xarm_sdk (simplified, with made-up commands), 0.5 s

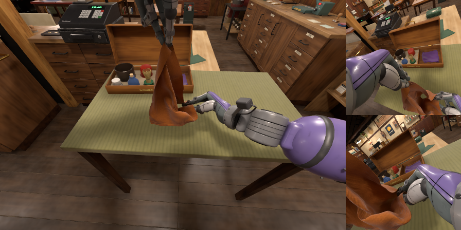R 500 -26 133, 12 91 -41, 99 -14 -2, 0, tips 13 39 125, 24 47 125, 6 51 126, -10 41 57. L 497 33 341, 7 -14 -99, -82 -57 2, 0, tips 15 -38 125, 24 -48 125, 7 -49 126, -10 -43 56. Base. Head 3 48. Camera 185 4 440, 67 3 -74, 5 -100 0
right.set_servo_cartesian([500.3, -26.3, 133.0, -177.0, -66.1, 79.4])
right.set_gripper_position(0)
right.move_thumb(12.8, 38.6, 125.1)
right.move_index(23.6, 47.1, 124.6)
right.move_middle(6.4, 50.5, 125.9)
right.move_ring(-10.1, 41.3, 57.3)
left.set_servo_cartesian([496.6, 32.6, 341.2, 178.7, -8.6, -55.0])
left.set_gripper_position(0)
left.move_thumb(14.7, -37.9, 125.0)
left.move_index(23.9, -48.3, 125.1)
left.move_middle(6.8, -49.2, 125.5)
left.move_ring(-10.1, -43.2, 55.7)
base.move(0.0, 0.0, 0.0)
head.move(2.7, 48.0)

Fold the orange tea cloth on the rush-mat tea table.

right.set_servo_cartesian([514.2, -59.3, 214.8, -173.8, -44.8, 72.7])
right.move_thumb(16.4, 57.2, 118.5)
right.move_index(21.3, 40.8, 122.4)
right.move_middle(5.7, 42.3, 121.6)
right.move_ring(-10.1, 42.6, 55.7)
left.set_servo_cartesian([477.7, 76.2, 290.8, 176.9, -23.5, -61.5])
left.move_thumb(16.9, -55.4, 119.1)
left.move_index(21.5, -41.0, 122.4)
left.move_middle(5.7, -42.2, 121.8)
left.move_ring(-10.1, -43.0, 55.4)
base.move(0.2, -0.1, 0.0)
